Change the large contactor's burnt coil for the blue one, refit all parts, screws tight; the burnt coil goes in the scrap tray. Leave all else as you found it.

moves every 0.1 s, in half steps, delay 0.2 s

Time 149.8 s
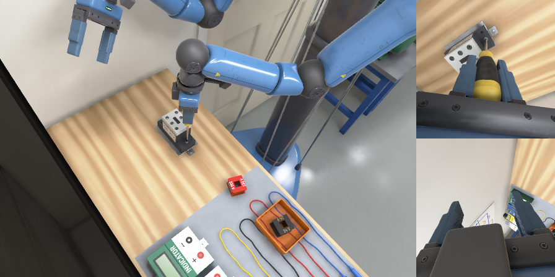C558 R444638384477566429548571551077e514649452 L504687382500600500505500400030e581647388

L500500500500392500500
L501500498500392500500
L501498498500392500500
L500498500500392500500
L500500500500392500500
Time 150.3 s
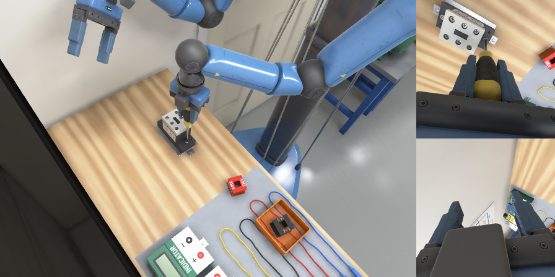C558 R444638384477566429548571551077e514649452 L503687382500600500589500454030e581646388

L500500500500392500500
L501500498500400500500
L501504498500438500500
L502510501499488502500
L501508502499544502500
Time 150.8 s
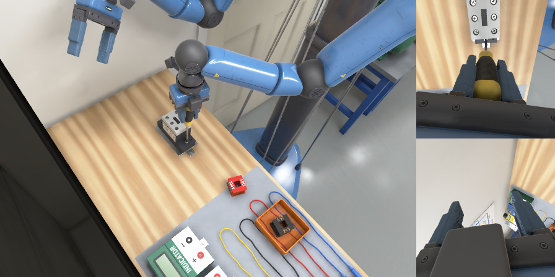C558 R444638384477566429548571551077e514649452 L503687382501600500586499551030e581646388

L499508502500588500500
L500508500500606500500
L500506500500608500500
L500506500500610500500
L501506502500610500500
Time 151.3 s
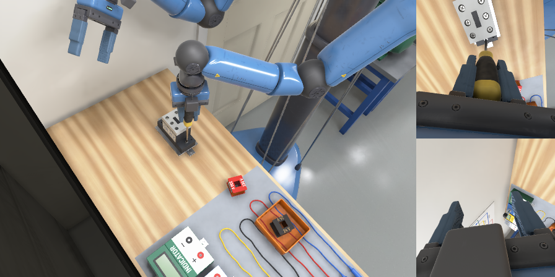C558 R444638384477566429548571551077e514649452 L503688382500600500600500497030e581646388

L501506502500610500500
L502506501500610500500
L502506501501610498500
L502506501501610498500
L502506501500612500500
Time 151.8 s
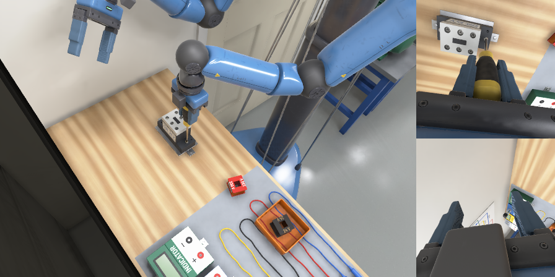C558 R444638384477566429548571551077e514649452 L503688382500600500549500413030e581646388

L502506501500612500500
L502506501500610500500
L502506499500608500500
L502506499500610500500
L502506499500610500500
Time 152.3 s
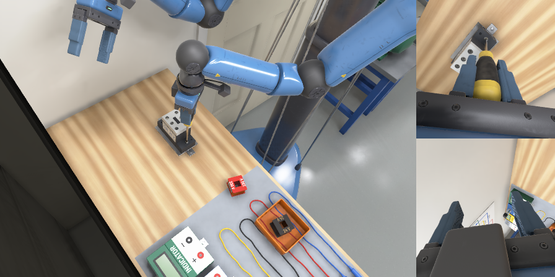C558 R444638384477566429548571551077e514649452 L503688382500600500458500409030e581647388

L502506499498610499500
L502506499498610499500
L501506498500610500500
L501506498500610500500
L501506498500610500500
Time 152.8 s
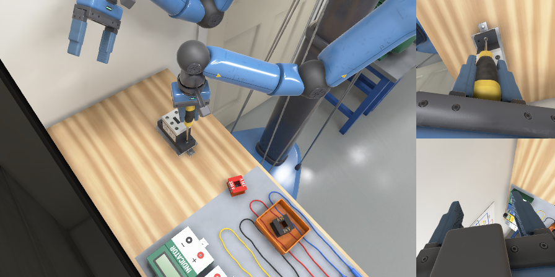C558 R444638384477566429548571551077e514649452 L504688382500600500400500500030e582647388

L501506498500610500500
L500506500500610500500
L500506500500602500500
L500506500500564500500
L500506500500524500500
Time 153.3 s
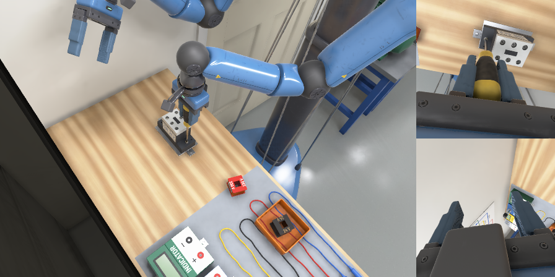C558 R444638384477566429548571551077e514649452 L504688382500600500449500586030e581647388

hold
hold
L502500501
L502494501500494500500
L502494501500454500500
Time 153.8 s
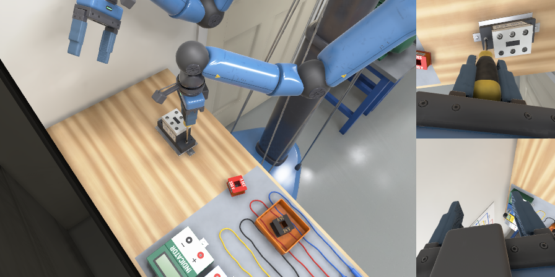C558 R444638384477566429548571551077e514649452 L504688382500600500466500594030e581647388

L502496501500412500500
L502498501500396500500
L502498501500394500500
L499498502500392500500
L499498502500392500500
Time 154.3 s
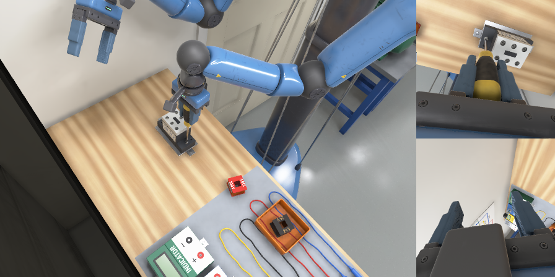C558 R444638384477566429548571551077e514649452 L504688382500600500416500554030e582647388

L500498500500392500500
L500500500500392500500
L499500502500392500500
L499498502500392500500
L500498500500392500500
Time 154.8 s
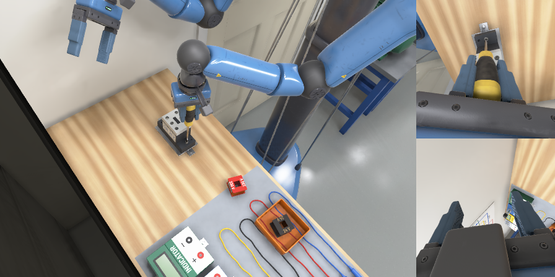C558 R444638384477566429548571551077e514649452 L504688382500600500407500464030e582647388

L500498500500392500500
L500500500500392500500
L500500500500392500500
L500498500500392500500
L500498500502392501500
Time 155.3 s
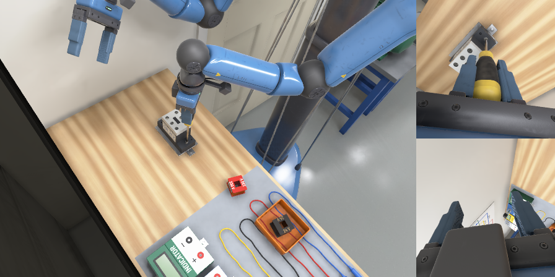C558 R444638384477566429548571551077e514649452 L504688382500600499494499400030e581647389

L500500500502392501500
L500500500500392500500
L500498500500392500500
L500498500500392500500
L501500498500392500500
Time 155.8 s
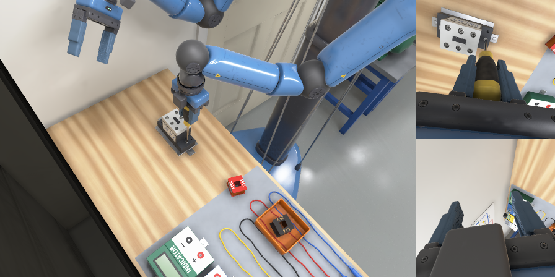C558 R444638384477566429548571551077e514649452 L503687382500600500577500436030e581647388

L501500498500392500500
L500500500500392500500
L500500500500400500500
L502504501500438500500
L502508501500486500500
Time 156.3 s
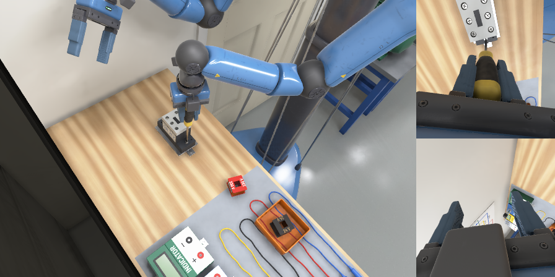C558 R444638384477566429548571551077e514649452 L503688382500600500590500543030e581646388

L502508501500544500500
L500508500500588500500
L500508500500606500500
L499506502501610498500
L501506502500610500500
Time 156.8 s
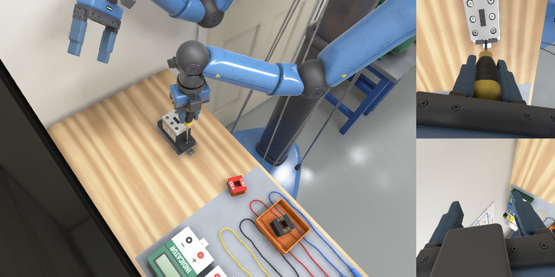C558 R444638384477566429548571551077e514649452 L503688382500600500596500528030e581647388

L502506501500610500500
L502506501500610500500
L502506501501610498500
L502506501501612498500
L502506501501610498500
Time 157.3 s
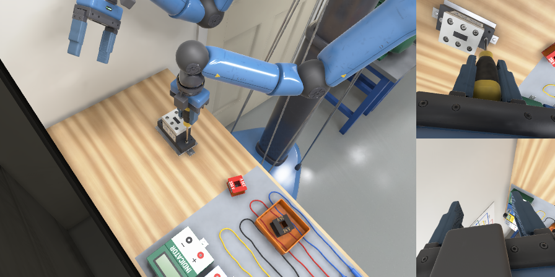C558 R444638384477566429548571551077e514649452 L503688382500600500573500432030e581647388

L504506501500610500500
L504506501500610500500
L502506501500612500500
L502506499501612498500
L502506499501610498500
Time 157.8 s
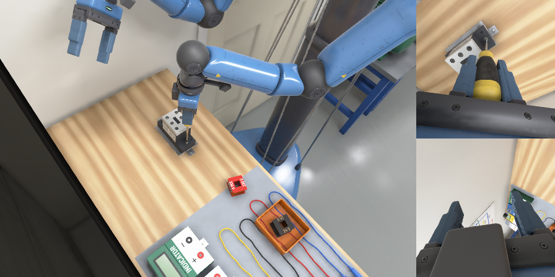C558 R444638384477566429548571551077e514649452 L504688382499600500468500405030e582647388

L502506499498610499500
L502506499498610499500
L502506499500610500500
L502506499500610500500
L502506499500610500500
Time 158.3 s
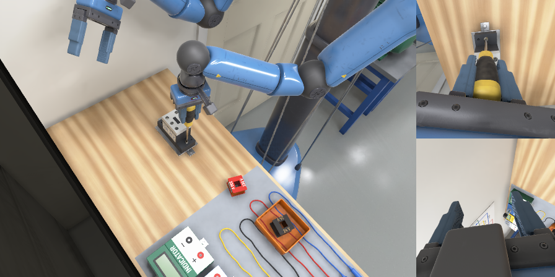C558 R444638384477566429548571551077e514649452 L504688382500600500405500470030e582647388

L501506498498610499500
L501506498498610499500
L501506498500610500500
L501506498500602500500
L500506500500564500500
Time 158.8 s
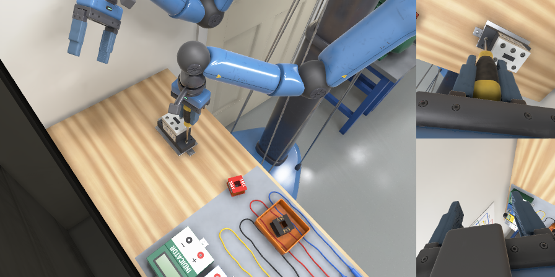C558 R444638384477566429548571551077e514649452 L504688382500600500426500567030e582647388

L500506500500524500500
hold
hold
L500500500
L500494500500494500500
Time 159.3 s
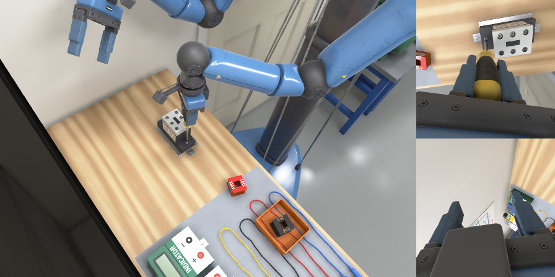C558 R444638384477566429548571551077e514649452 L504688382500600500466500594030e582647388

L500494500500454500500
L502496501500412500500
L501498502500396500500
L501498502500394500500
L499498502500392500500
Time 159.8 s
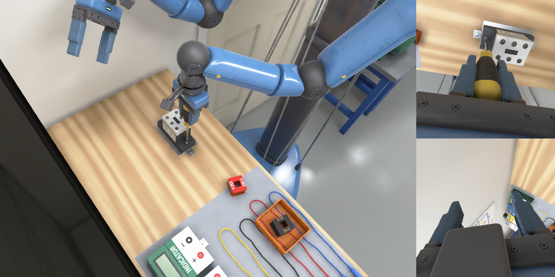C558 R444638384477567429548571551077e514649452 L504688382500600500428500570030e582647388

L500498500500392500500
L500498500500392500500
L500500500501392498500
L499500502501392498500
L499498502500392500500
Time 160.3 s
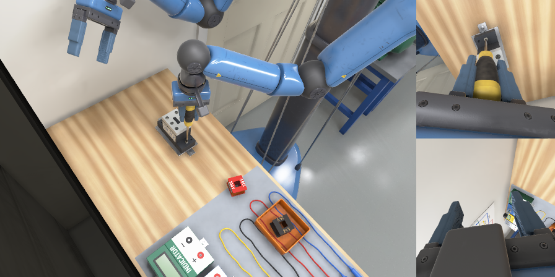C558 R444638384477566429548571551077e514649452 L504688382500600500407500464030e582647388

L501498502500392500500
L500500500500392500500
L500500500500392500500
L500498500500392500500
L500498500500392500500
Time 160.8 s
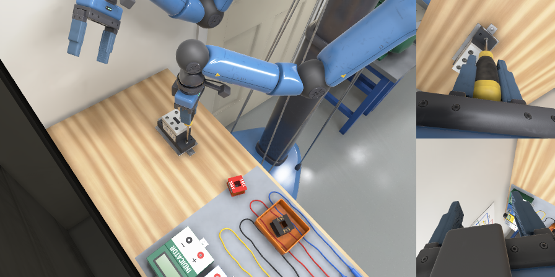C558 R444638384477566429548571551077e514649452 L504688382500600500484500401030e581647388

L498500499500392500500
L500500500500392500500
L500498500500392500500
L501498498500392500500
L501500498500392500500
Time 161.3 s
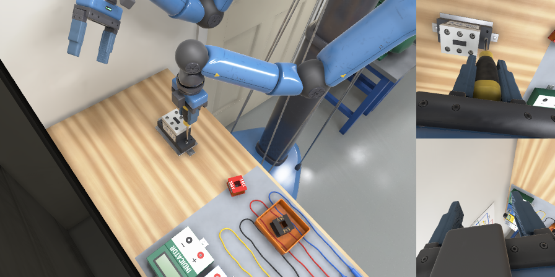C558 R444638384477566429548571551077e514649452 L503688382500600500570500428030e581646388

L500500500500392500500
L500500500500392500500
L500498500500392500500
L502500499500400500500
L502504499500438500500
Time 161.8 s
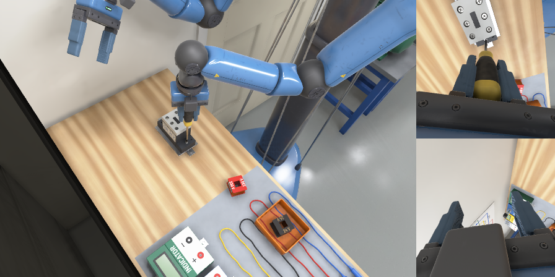C558 R444638384477566429548571551077e514649452 L503688382500600500597500524030e581646388

L500510500500486500500
L501508502500542500500
L501508502500588500500
L499508502500606500500
L500506500501610498500
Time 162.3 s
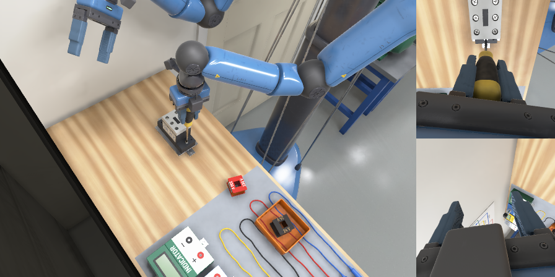C558 R444638384477566429548571551077e514649452 L503688382500600500593500538030e581646388

L502506501500610500500
L502506501500610500500
L502506501500610500500
L502506501501610498500
L502506501501610498500
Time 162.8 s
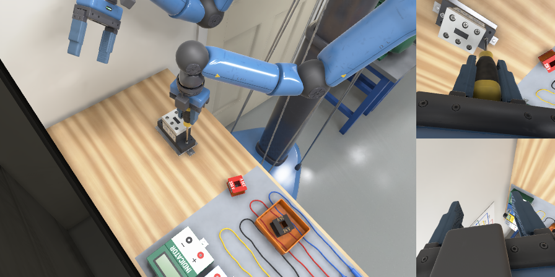C558 R444638384477566429548571551077e514649452 L503688382500600500573500432030e581647388

L502506501501610498500
L502506501500610500500
L504506501500610500500
L502506501500610500500
L502506501500610500500
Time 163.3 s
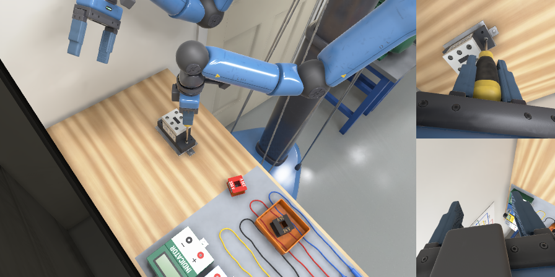C558 R444638384477566429548571551077e514649452 L503688382500600500488500401030e581647388

L502506501501610498500
L502506499501610498500
L502506499500612500500
L502506499500610500500
L502506499500610500500
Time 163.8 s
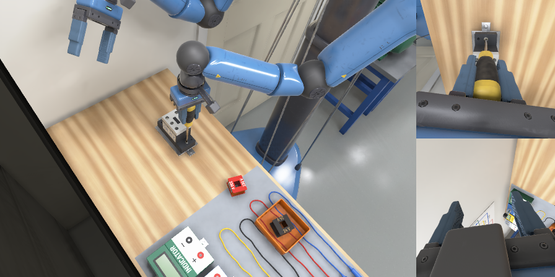C558 R444638384477566429548571551077e514649452 L504688382500600500408500460030e581647388

L501506498500610500500
L500506500498610499500
L500506500498610499500
L501506498500610500500
L501506498500602500500
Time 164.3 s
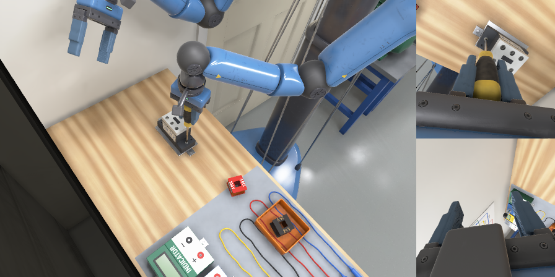C558 R444638384477566429548571551077e514649452 L504689382500600500419500559030e582647388

L501506498500564500500
L500506500500524500500
hold
hold
L500500500
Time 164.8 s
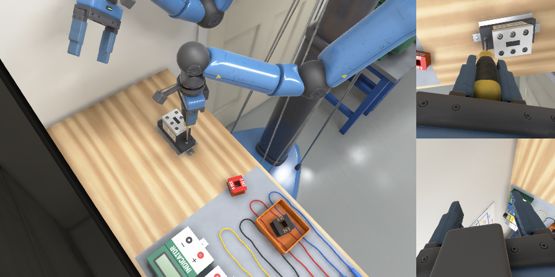C558 R444638384477566429548571551077e514649452 L504689382500600500466500594030e582647388

L501494498500494500500
L500494500500454500500
L500496500500412500500
L501496502500396500500
L501498502500394500500
L502498501500392500500
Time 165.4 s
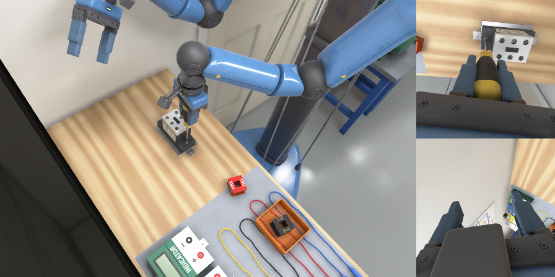C558 R444638384477567429548571551077e514649452 L504688382500600500436500577030e582647388

L500498500500392500500
L500500500500392500500
L499500502500392500500
L499500502500392500500
L499498502500392500500
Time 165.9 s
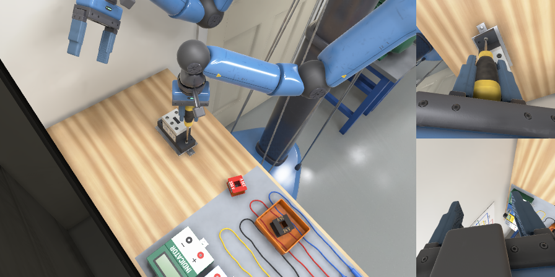C558 R444638384477566429548571551077e514649452 L504688382500600500401500484030e582647388

L500498500500392500500
L500498500502392501500
L500500500502392501500
L500500500500392500500
L500498500500392500500
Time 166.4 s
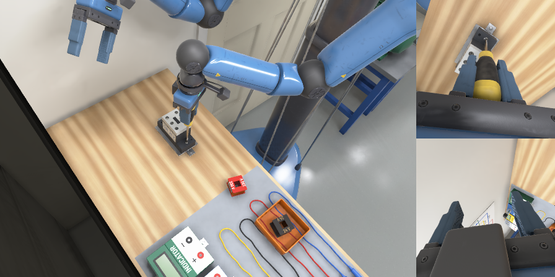C558 R444638384477566429548571551077e514649452 L504688382500600500464500407030e581647388

L500498500500392500500
L500500500500392500500
L500500500500392500500
L500498500500392500500
L501498498500392500500
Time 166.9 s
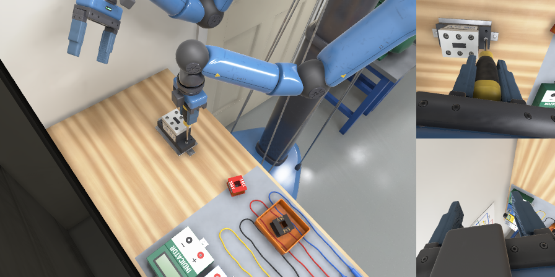C558 R444638384477566429548571551077e514649452 L503688382500600500562500421030e581647388

L501500498500392500500
L500500500500392500500
L500498500500392500500
L500500500500400500500
L502506501500438500500
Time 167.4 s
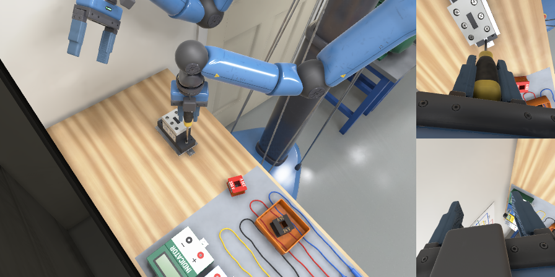C558 R444638384477566429548571551077e514649452 L503688382501600500599500514030e581646388

L502510501499486502500
L502508501500538500500
L500508500500580500500
L500508500500596500500
L500506500500598500500
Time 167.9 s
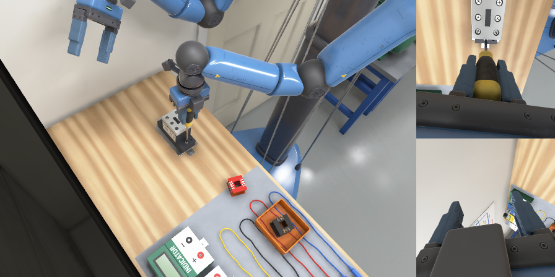C558 R444638384477566429548571551077e514649452 L503688382500600500592500540030e581646388

L500506500500600500500
L502506501500600500500
L502506501500600500500
L502506501500600500500
L502506501501602498500
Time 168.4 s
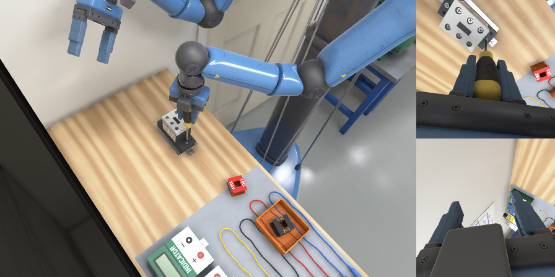C558 R444638384477566429548571551077e514649452 L503689382500600500586500450030e581647388

L502506501501596498500
L502506501500562500500
hold
hold
hold
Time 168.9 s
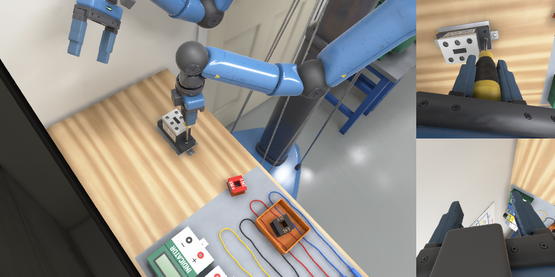C558 R444638384477566429548571551077e514649452 L503689382500600500534500406031e581647388

L499506502500530500500
L499506502500554500500
L499506502500562500500
L499506502500558500500
L499506502500540500500
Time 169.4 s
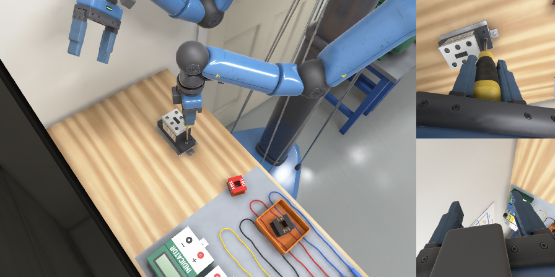C558 R444638384477566429548571551077e514649452 L503689382500600500515500401030e581647388

hold
hold
L502504501500496500500
L502500501502486501500
L500486500502484501500
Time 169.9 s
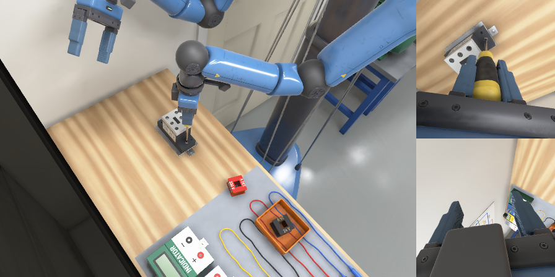C558 R444638384477566429548571551077e514649452 L503689382500600499490499400030e581647389

L501468498501482504500
L497450487503454513500
L494446476505424522500
L482458481508408525500
L470480494512404524500
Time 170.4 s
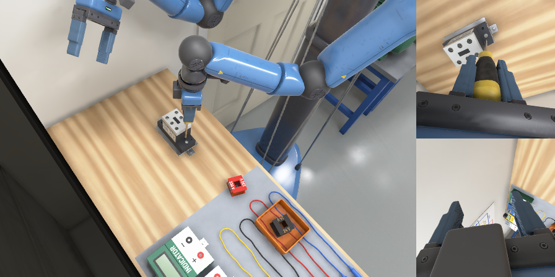C558 R444638384477567429548571551077e514649452 L503683381495600500515501401030e582647388

L461498506517402521500
L457510516522402518500
L455514521524402510500
L452516525526402505500
L453516531525404498500
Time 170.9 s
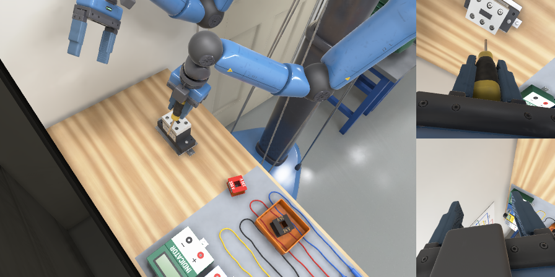C558 R444638384477567429548571551077e514649452 L495678380475597499585522452030e584648388

L454516540526406494500
L469512548523406490500
L486508554519406482500
L502504554516406477500
L513500553512410476500
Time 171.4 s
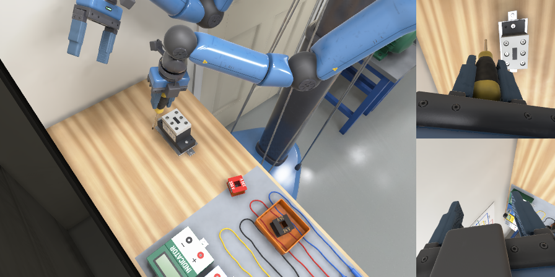C558 R444638384477567429548571551077e514649452 L482683392481598499584516552030e571640393

L517498544507428481500
L515498531504450486500
L511500515502474492500
hold
hold
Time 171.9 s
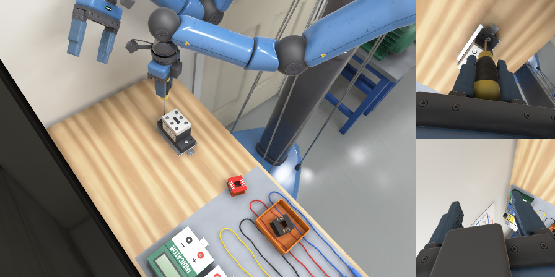C558 R444638384477566429548571551077e514649452 L485683403499600500535500594030e565635397

hold
hold
hold
L499510502
L499522502
L500522500
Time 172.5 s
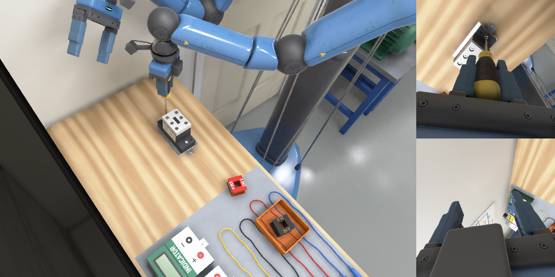C558 R444638384477566429548571551077e514649452 L486684403500600500534500594030e565635397

L500516500500508500500
L500508500500546500500
L500504500500586500500
L500504500500604500500
L499504502500608500500
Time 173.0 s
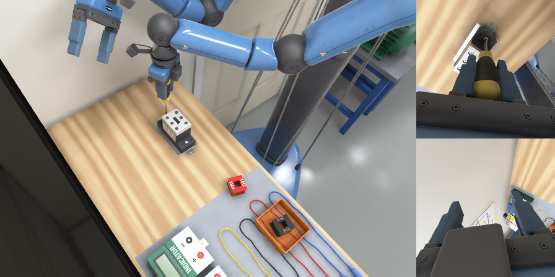C558 R444638384477566429548571551077e514649452 L485688403500600500547500588030e565635397

L499504502500608500500
L500504500500608500500
L502504501500608500500
L502504501500608500500
L502504501500608500500
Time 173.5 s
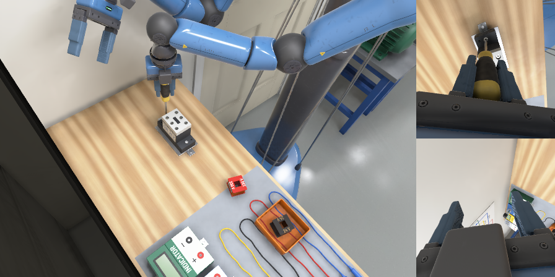C558 R444638384477566429548571551077e514649452 L485688404501600500600499497030e564635397

L502504501500608500500
L502504501500610500500
L502504501500608500500
L502504501500608500500
L502504501500608500500
